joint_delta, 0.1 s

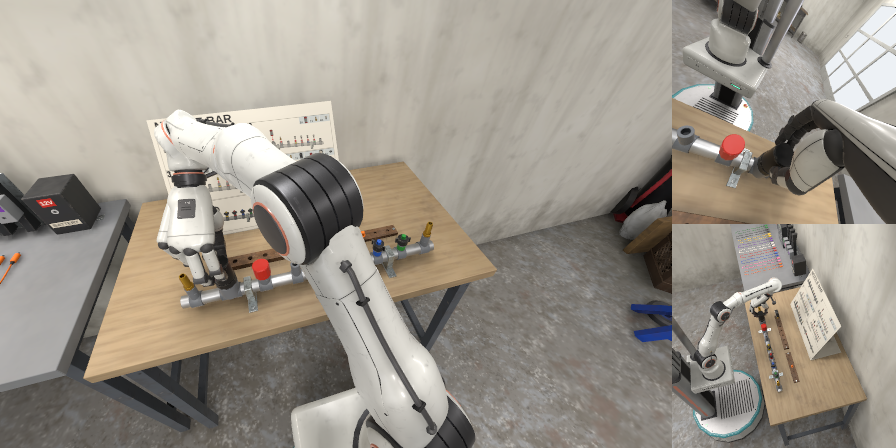R joints -27 31 73 -27 134 168, 481 288 158, 0 0 -100, -98 18 0, 38, tips 21 35 176, 34 94 178, 9 95 178, -14 61 79, -31 60 72. Torso joints 430. Base. Camera 21 135 680, 69 -20 -70, -28 -96 0

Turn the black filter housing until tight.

R500499502503496501486t501506499i499497499m500497499r500500500l501499500 B500500500
